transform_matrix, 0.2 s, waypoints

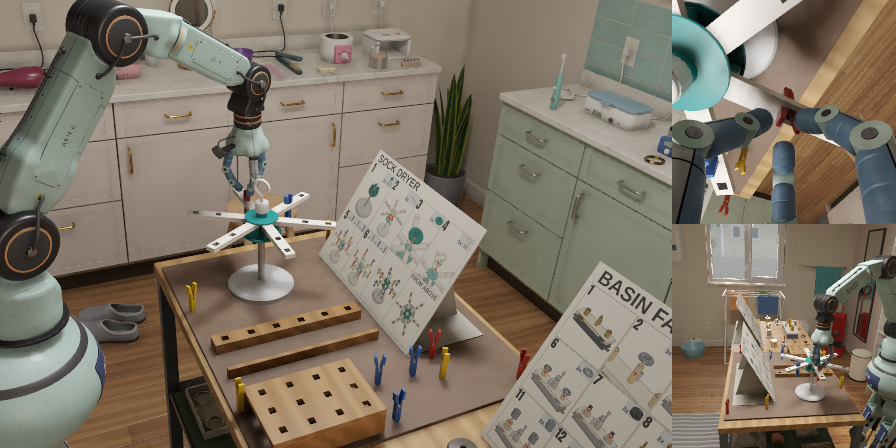R 485 215 224, 1 4 -100, 4 100 4, 21, tips 0 -18 146, 16 9 146, -16 9 147. Base. Camera 5 -1126 910, 41 78 -48, 90 -44 6
matrix: -0.999 0.037 0.011 0.485 0.037 0.998 0.042 0.215 -0.009 0.042 -0.999 0.224; gripper: 0.021; thumb: 0.000 -0.018 0.146; index: 0.016 0.009 0.146; middle: -0.016 0.009 0.147
base: 0.000 0.000 0.000

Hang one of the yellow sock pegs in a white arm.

matrix: -0.970 0.244 0.019 0.465 0.244 0.969 0.039 0.215 -0.009 0.042 -0.999 0.254; thumb: 0.000 -0.019 0.146; index: 0.017 0.009 0.147; middle: -0.016 0.009 0.146
